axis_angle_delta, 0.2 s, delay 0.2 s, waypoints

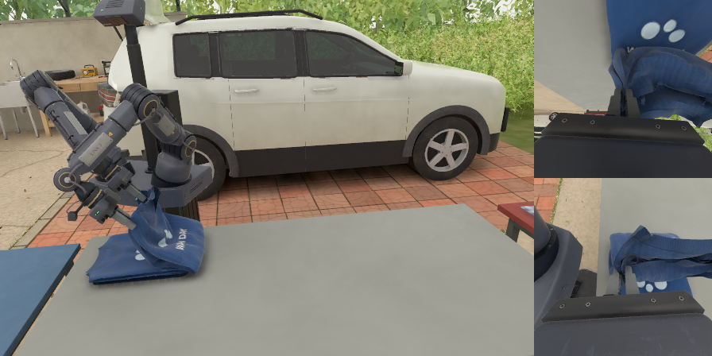R 294 173 198, -25 62 -75, 90 44 7, 8. L 472 261 197, -34 57 -75, -89 -45 6, 8. Base. Camera 1305 1015 747, -87 -32 -38, -32 95 -5

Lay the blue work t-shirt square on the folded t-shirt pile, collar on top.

right position: 1.6 -3.3 -4.0; rotation: 0.87 0.50 0.07 5.7; gripper: 0.7
left position: 1.6 -3.4 -4.0; rotation: 0.90 0.44 -0.06 5.8; gripper: 0.7
base: 0.0 0.0 0.0
